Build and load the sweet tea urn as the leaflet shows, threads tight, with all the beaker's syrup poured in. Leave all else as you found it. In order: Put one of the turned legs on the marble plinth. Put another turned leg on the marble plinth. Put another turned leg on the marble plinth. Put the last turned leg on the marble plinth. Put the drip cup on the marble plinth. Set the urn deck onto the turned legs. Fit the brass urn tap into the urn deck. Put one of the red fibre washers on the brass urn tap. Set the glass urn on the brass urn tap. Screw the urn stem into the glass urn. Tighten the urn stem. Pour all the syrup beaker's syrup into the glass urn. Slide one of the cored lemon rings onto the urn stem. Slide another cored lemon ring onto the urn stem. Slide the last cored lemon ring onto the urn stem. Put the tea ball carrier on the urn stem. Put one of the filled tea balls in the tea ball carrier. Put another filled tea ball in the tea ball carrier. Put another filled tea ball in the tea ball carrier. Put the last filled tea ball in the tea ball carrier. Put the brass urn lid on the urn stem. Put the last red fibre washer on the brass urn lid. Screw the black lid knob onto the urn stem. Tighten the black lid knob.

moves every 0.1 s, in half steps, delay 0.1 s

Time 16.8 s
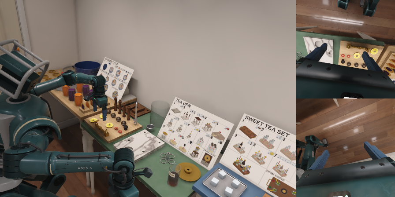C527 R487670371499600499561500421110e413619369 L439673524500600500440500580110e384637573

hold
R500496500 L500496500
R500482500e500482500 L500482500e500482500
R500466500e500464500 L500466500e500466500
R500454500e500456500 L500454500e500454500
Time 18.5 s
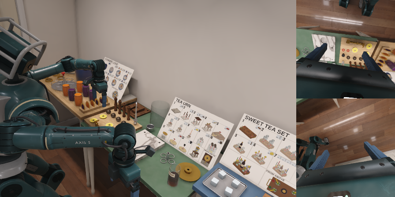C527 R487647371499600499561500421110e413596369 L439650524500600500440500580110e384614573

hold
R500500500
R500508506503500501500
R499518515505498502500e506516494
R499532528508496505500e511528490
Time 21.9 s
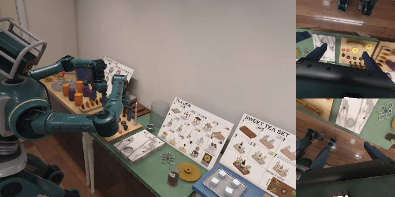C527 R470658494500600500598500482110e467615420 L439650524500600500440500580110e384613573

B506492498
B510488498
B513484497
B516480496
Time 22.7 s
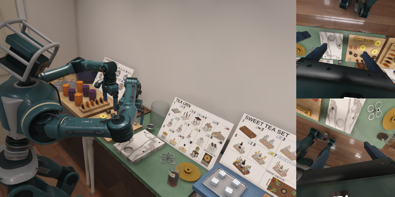C527 R488658487500600500598500480110e481615414 L457650517500600500441500581110e401613568

B527465493
B528463492
B529462492
B530462492
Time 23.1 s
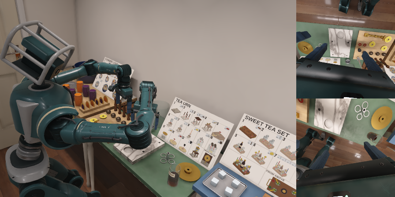C527 R507658478500600500597500478110e498615406 L477650510500600500443500582110e421613562

B530462492
B530462491
B529462491
B528464492
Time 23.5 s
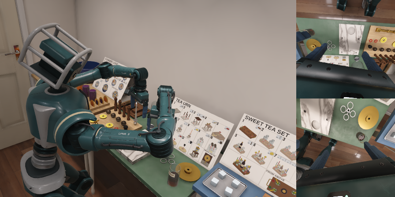C527 R527658469500600500597500475110e516615397 L498650501500600500445500584110e444613554

B526466493
B524468493
B522471494
B520474495
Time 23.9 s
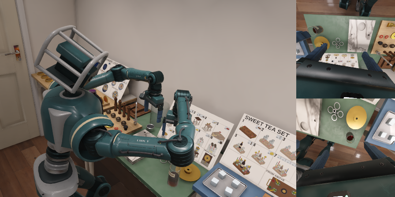C527 R545658460500600500596500473110e533615388 L516650493500600500447500585110e464613547

B518478495
B515482496
B511486497
B508490498
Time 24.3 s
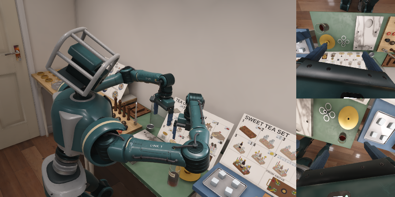C527 R556659454500600500596500472110e544615382 L528650488500600500448500586110e477613542

B505494498
hold
hold
hold
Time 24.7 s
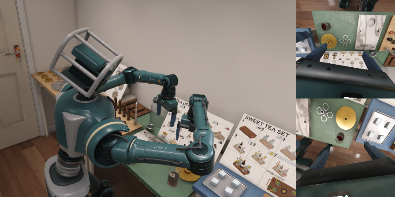C527 R558658453500600500596500471110e547615380 L530650486500600500449500586110e481613541

hold
hold
L486504526500494500460e480486526
L472508557500486500460e460486555
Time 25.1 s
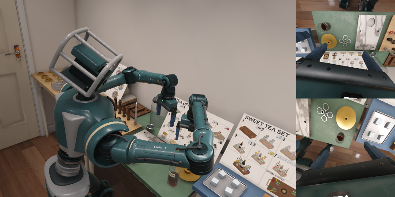C527 R558658453500600500596500471110e547615380 L530650487500600500448500586108e481613541

L460510583500480500460e446496573
L455512593500478500460
L452514596501476502460
L450514597501476502468
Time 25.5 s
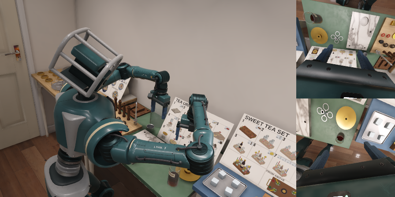C527 R558658453500600500596500471110e547615380 L521653505501600500436501577072e470612555

L451514599500476500500
L453512598500476500500
L453512598501476502500
L452514596501476502500
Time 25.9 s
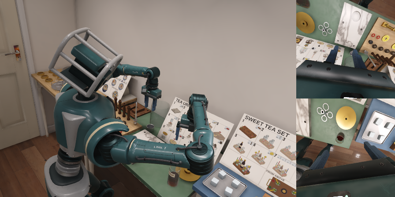C527 R558658453500600500596500471110e547615380 L510656528501600500422501562045e449617571

L451514599501476502500e414512538
L453514598500478500500e415512531
L452512596500478500500e417512524
L452514596501476502500e421514518
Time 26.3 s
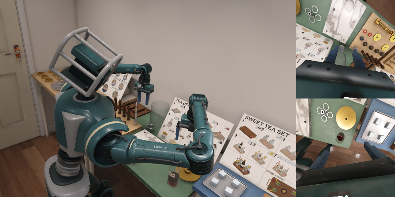C527 R558658453500600500596500471110e547615380 L499659549501600500412501548045e431620578

L453514598501476502500e424512513
L453514598500476500500
L451516599500476500500
L452520596501476502500
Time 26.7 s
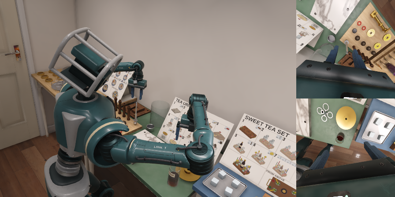C527 R558658453500600500596500471110e547615380 L490661568501600499406501534045e419622580

L454534591501476502500
L460552583500476500500
L467572567502476499500
L477584549503478501500
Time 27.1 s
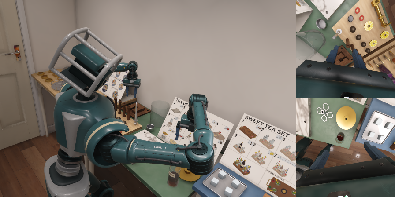C527 R558658453500600500596500471110e547615380 L480673588500600499401501514045e406627580

L486578526501482502500
L493562511500486500500
L499534503
hold
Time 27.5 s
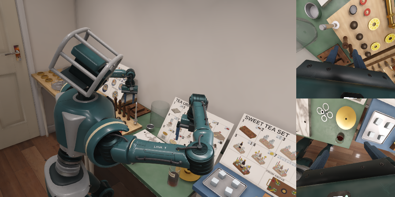C527 R558658453500600500596500471110e547615380 L478686592500600499400500504045e404630579

L502500499502498499500
hold
L500500500500500500500
hold
hold
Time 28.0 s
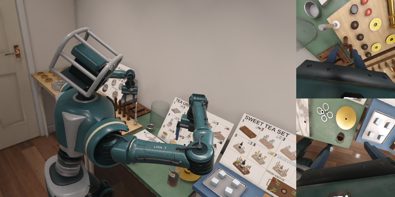C527 R558658453500600500596500471110e547615380 L478686592500600500400500503045e404630579

L500518500
L498538501
L498550501
L500548500
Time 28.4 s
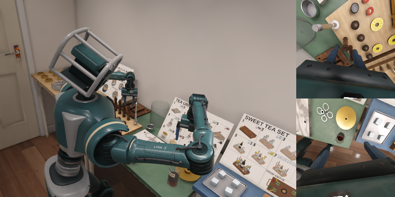C527 R558658453500600500596500471110e547615380 L478693592500600500400500503045e404632579

L500540500
L501530502
L501516502
hold
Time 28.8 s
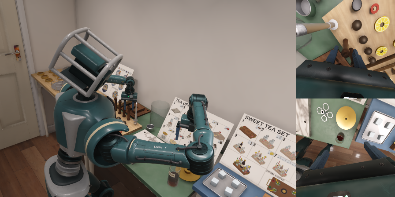C527 R558658453500600500596500471110e547615380 L478699592500600500400500503045e405634579

hold
hold
L500500500500500500460
L500500500500500500460
L500500500500500500460
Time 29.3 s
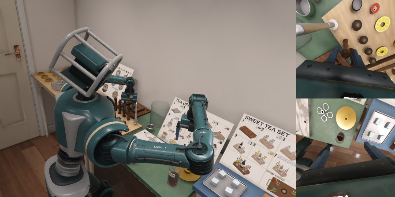C527 R558658453500600500596500471110e547615380 L478699592500600500400500503034e405634579

L500500500500500500466
hold
hold
L500488500
L500470500
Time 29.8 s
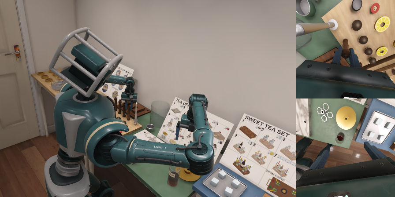C527 R558658453500600500596500471110e547615380 L478699592500600500400500503023e405634579

L502454493
L501444480
L503446456
L503458427
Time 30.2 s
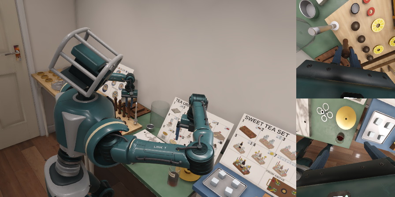C527 R558658453500600500596500471110e547615380 L478691590500600500400500503023e404632579

L506474404
L505490396
L509502395e520496503
L513506395
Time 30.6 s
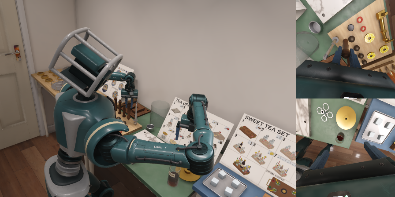C527 R558658453500600500596500471110e547615380 L479684569500600500400500503023e406631580

L525506399
L537510404
L553510413
L570508424e603504490
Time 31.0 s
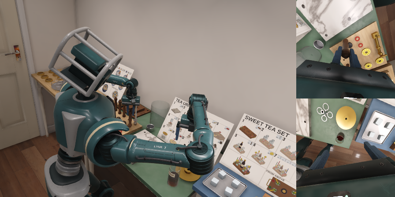C527 R558658453500600500596500471110e547615380 L486686548500600500400500503023e421632580

L582508438e606500483
L590508450
L597508463
L601504472
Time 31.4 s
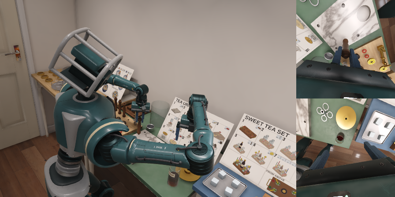C527 R558658453500600500596500471110e547616380 L504688535499600500400499503023e443633575

L603506478
L601506480
L590506484
L572504487
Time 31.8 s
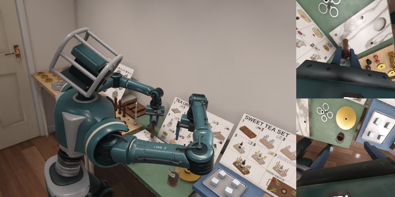C527 R558658453500600500596500471110e547616380 L523689530499600499400499503023e458634567

L547502494
L521500499
hold
hold
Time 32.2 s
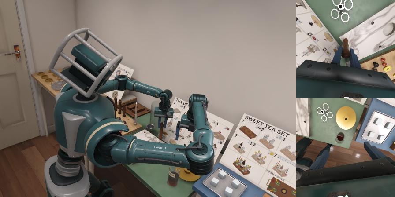C527 R558658453500600500596500471110e547616380 L534690528500600499400500503023e466634561

hold
L497510499
L495522498
L495526498
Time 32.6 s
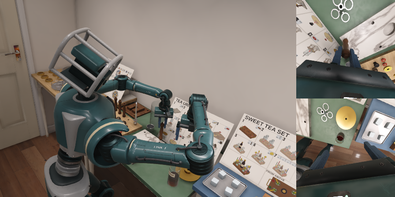C527 R558658453500600500596500471110e547616380 L534690528500600499400500503023e466634561

L498524501
L500526500
L500526500
L500516500
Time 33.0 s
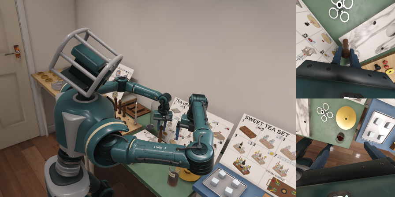C527 R558658453500600500596500471110e547616380 L533697528500600499400500503023e465638561

hold
hold
L500502500500500500522
hold
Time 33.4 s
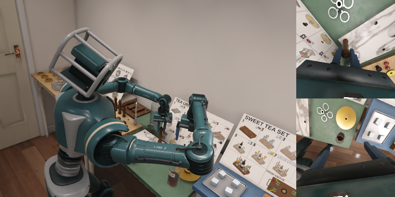C527 R558658453500600500596500471110e547616380 L533698528500600499400500503023e465638561

hold
hold
L500496500
L500478500
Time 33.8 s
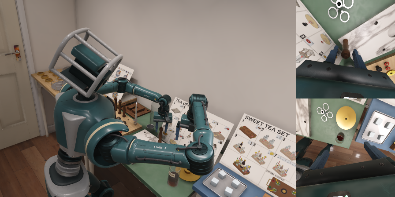C527 R558658453500600500596500471110e547616380 L533698528500600499400500503045e465638561

L500458500
L500450500
L498450505
L489460529
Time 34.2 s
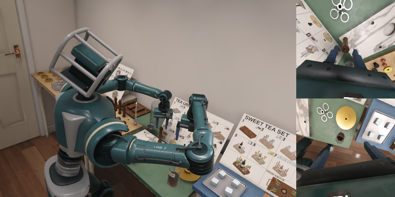C527 R558658453500600500596500471110e547616380 L533690528500600499400500503045e465635562

L481470560
L473480584
L469484596
L464488600
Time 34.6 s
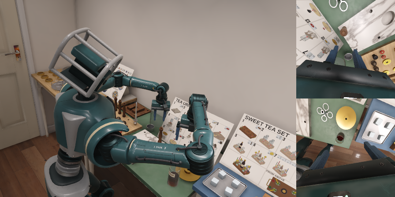C527 R558658453500600500596500471110e547616380 L528683542500600499400500503045e459631567

L462490601
L458492600
L454492595
L445490590
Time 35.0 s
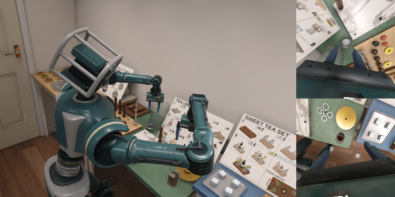C527 R558658453500600500596500471110e547616380 L520681563500600499400500503045e447631574

L436490587
L427490580e427492522
L420490572e423492517
L414490563e419494512
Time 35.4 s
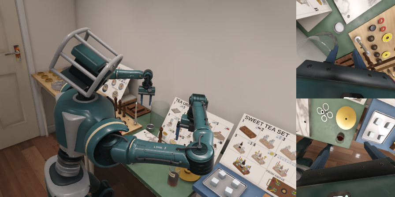C527 R558658453500600500596500471110e547616380 L505679581500600499400500503045e432629578

L410492558e415494507
L406494553
L405498549
L406508547
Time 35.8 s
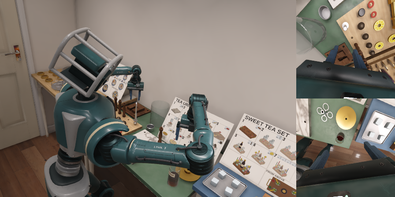C527 R558658453500600500596500471110e547615380 L486678594501600500400501503045e414628580

L414522544
L439538531
L466542517
L488530507
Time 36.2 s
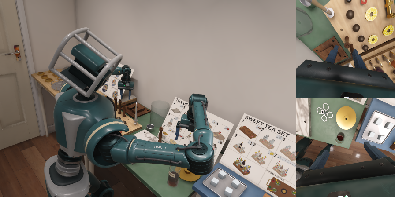C527 R558658453500600500596500471110e547615380 L469684602500600499400500503045e398630578

L496510501
L500500500
hold
hold
hold
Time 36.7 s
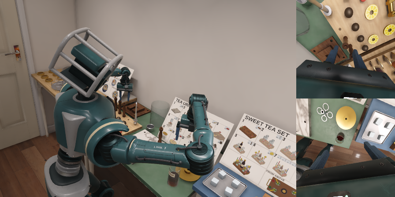C527 R558658453500600500596500471110e547615380 L469686602500600500400500503045e398630578

L500520500
L500540500
L500550500
L500548500
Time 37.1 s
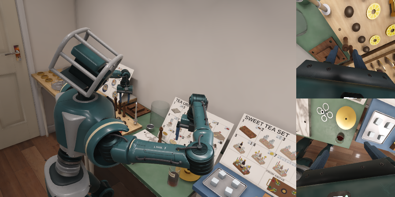C527 R558658453500600500596500471110e547615380 L469691602500600500400500503045e398631578

L500540500
L501530502
L500516500
L500506500502500499500
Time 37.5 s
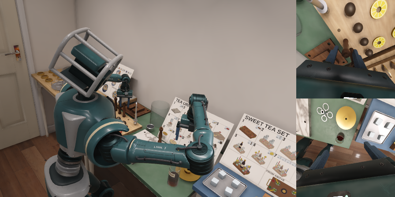C527 R558658453500600500596500471110e547615380 L469699602500600500400500503045e399633578

hold
hold
L500498500500500500460
L500498500500500500460
L500500500500500500460
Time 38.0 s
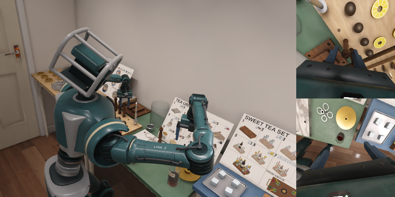C527 R558658453500600500596500471110e547615380 L469699602500600500400500503039e398633578

L500500500500500500465
hold
hold
L500496500
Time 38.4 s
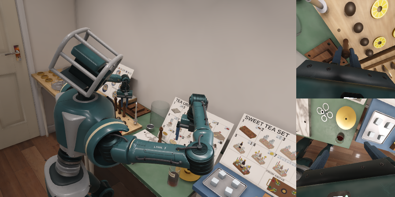C527 R558658453500600500596500471110e547615380 L469699602500600500400500503023e398633578

L500480500
L501462497
L506446487
L513442470
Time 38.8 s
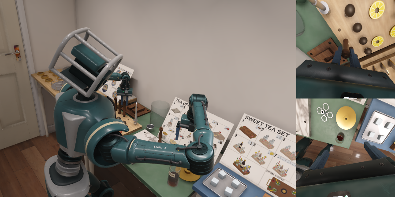C527 R558658453500600500596500471110e547615380 L469694602500600500400500503023e398632578

L525450440
L534468413
L540486400e525494506
L541500396e534496507
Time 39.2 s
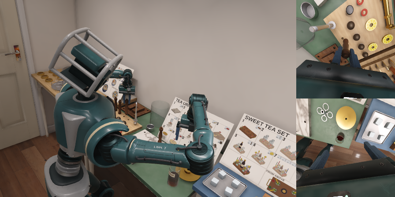C527 R558658453500600500596500471110e547615380 L475684587500600501400500503023e399631579

L541506396e541500507
L542506398e553502506
L542506398
L541508396
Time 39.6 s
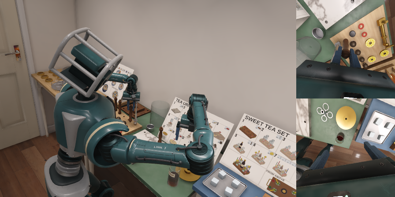C527 R558658453500600500596500471110e547616380 L485686562500600501400500503023e412631580

L541508396
L542508398
L542506398
L542506398e589500483
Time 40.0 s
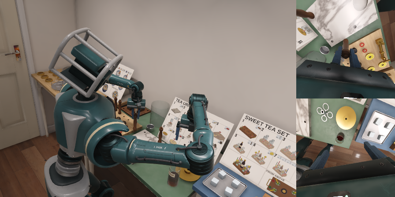C527 R558658453500600500596500471110e547616380 L494687540500600501400500503023e430633579

L542506398
L542506398
L540508398
L537508404
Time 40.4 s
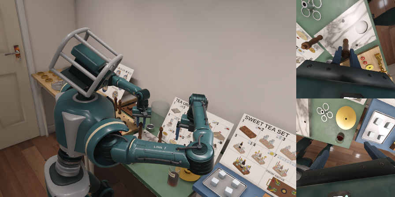C527 R558658453500600500596500471110e547615380 L502689521500600501400500503023e445633574

L532506418
L524504438
L514502467
L505500490
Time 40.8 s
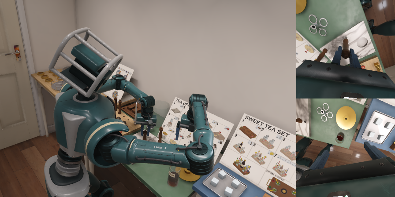C527 R558658453500600500596500471110e547615380 L508690505500600500400500503023e461635565

hold
hold
L497510499
L495522498499500498500
L495526498
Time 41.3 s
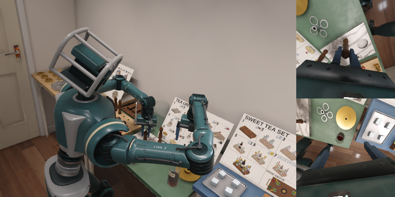C527 R558658453500600500596500471110e547615380 L508690504500600500400500503023e462635564

L497524499
L500524500
L500524500
L500516500
